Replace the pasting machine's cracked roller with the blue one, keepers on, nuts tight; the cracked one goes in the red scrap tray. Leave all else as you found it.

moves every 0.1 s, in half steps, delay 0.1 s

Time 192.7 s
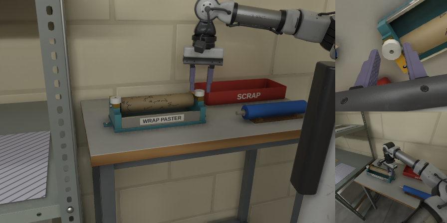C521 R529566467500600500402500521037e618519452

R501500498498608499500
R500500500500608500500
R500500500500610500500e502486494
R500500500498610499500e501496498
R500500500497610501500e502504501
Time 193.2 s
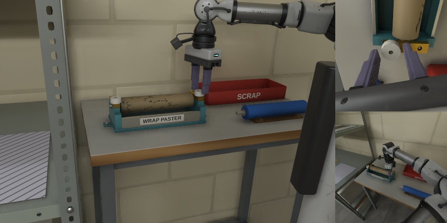C521 R529566467500600500454500589037e618514450

R500500500498610499500e501506503
R500500500498610499500
R500500500498610499500e500500500
R500498500500610500500e502504501
R500502500498608499500
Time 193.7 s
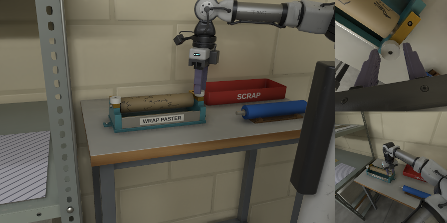C521 R529566467500600500549500587037e618514450

R500502500498608499500e500500500
R500502500498610499500e500500500
R500502500498610499500e500512504
R500500500498610499500e499504502
R500502500500610500500e501496498
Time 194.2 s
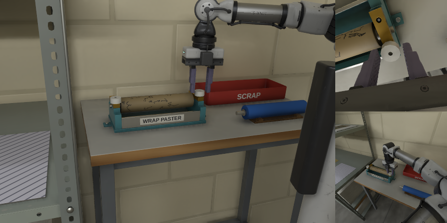C521 R529567467500600499600500499037e618515451

R500500500500586500500e501494498
R500500500500544500500
hold
hold
R500500500500500500463
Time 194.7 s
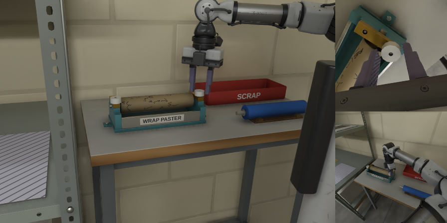C521 R529567467500600500592500460037e619514450

hold
hold
hold
hold
hold
R500500500500476500500
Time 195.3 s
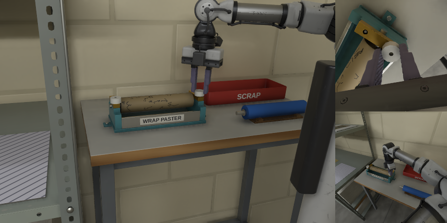C521 R529567467500600500592500460026e619514450

R500498500500434500500
R500498500502402501500
R500498500502390501500
R502498501502388501500
R502496501502388501500
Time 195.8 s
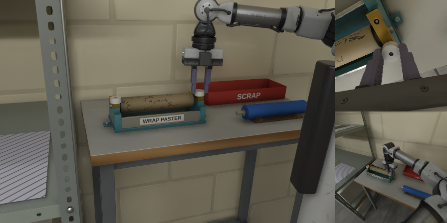C521 R529567467500600499596500528026e618520453

R502496501504388502500e499532508
R502496501504388502500
R502496501504388502500e502504501
R502496501502388501500e505494498
R504494502502388501500
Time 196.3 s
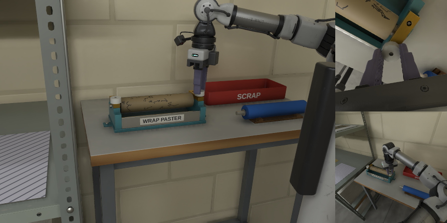C521 R528567467500600500528500596026e618524454

R504494502502388501500e500502500
R504494502504390502500e502488496
R504494502504390502500
R503494503504388500500
R503494503504388500500e502486496
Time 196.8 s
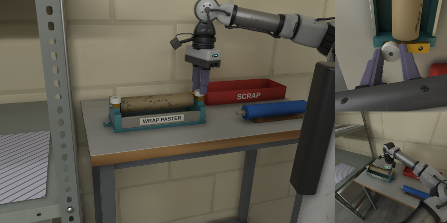C521 R528567467500600499442501582026e618525454

R503494503504388502500
R503494503504390502500e503498499
R503494503504388502500e506488496
R501492503504388502500
R501494503504412502500
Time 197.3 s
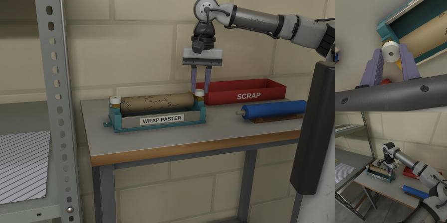C521 R529567467501600499400501495026e617524454

R501500503502456501500
hold
hold
R501488503
R500472500
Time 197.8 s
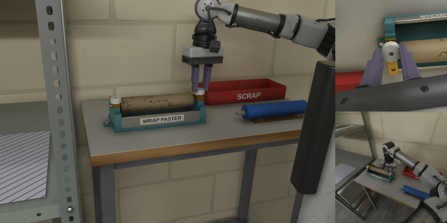C521 R529566467500600500410500457026e617525454

R500464485500510500500
R499468461500520500500
R500480433500536500500
R498496415498546499500
R497524414498544499500
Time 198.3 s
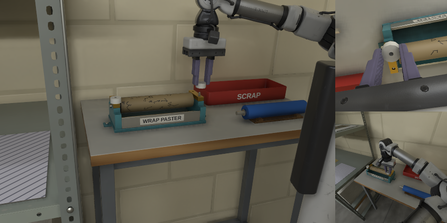C521 R529559459500600500405500470026e618520453

R498552428498536499500e503494497
R499578456498524499500
R499588482
R500582496
R498566499499500502500
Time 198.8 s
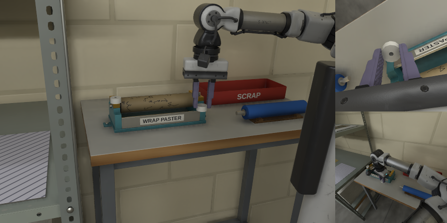C521 R528573445501600500400501496026e618521453

R500548500
R500536500
R500524500
R500516500
R500508500
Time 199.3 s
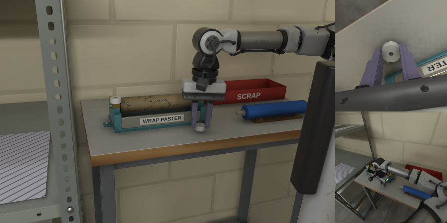C521 R528586445500600500400500497026e619527454

hold
hold
R500500500500500500519
hold
hold
hold
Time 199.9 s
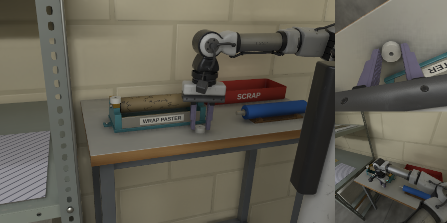C521 R528587445500600500400500496045e619527454

hold
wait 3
R500476500500500500540
R500448500500500500540
R500418500500500500540
R500402504500504500540
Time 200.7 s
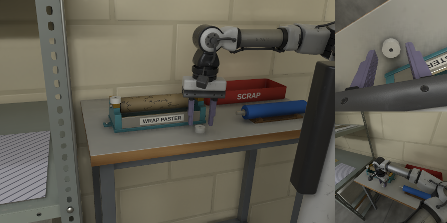C521 R528580445500600500400500496046e619523453

R501398518500522500540
R499408534500544500526
R498438558498574499500
R495468574498596499500
R497492581498608499500e492492499
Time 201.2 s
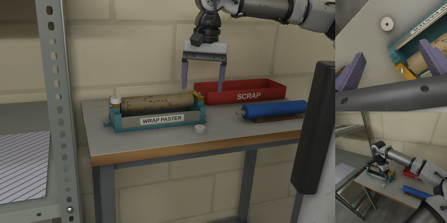C521 R528558453500600500406500535085e618511449

R497504581498608499500e487506505
R496524576498602499500e489508506
R497542566501588498500
R497552538502554501500
R498550514502520501500
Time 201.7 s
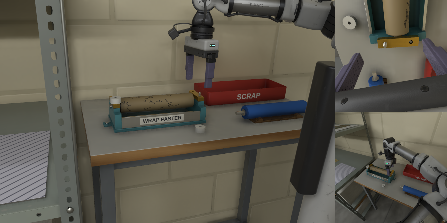C521 R527562471500600499462501592093e615512450

R499540502
R500528500500500500460
R501516498500500500460
R501506498500500500460
hold
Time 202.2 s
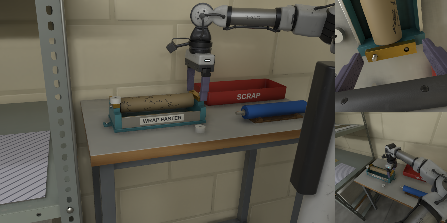C521 R527571473500600500471500596093e616515451

hold
R500498500500500500460
R500498500500500500490
R500498500500500500490
R500500500500500500490
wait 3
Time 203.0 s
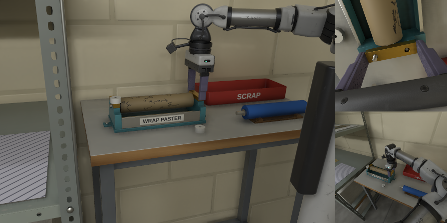C521 R527571473500600500471500596076e616515451

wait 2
R500486500
R500472500
R500460500
R498456506
R484454528
R470458552
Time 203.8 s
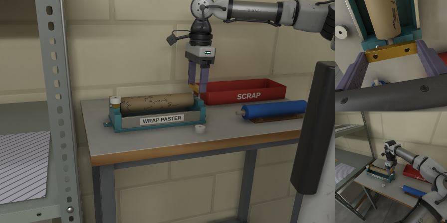C521 R527564473500600500471500596076e615512450

R454476579
R446492593
R442510597
R444524594
R458558569
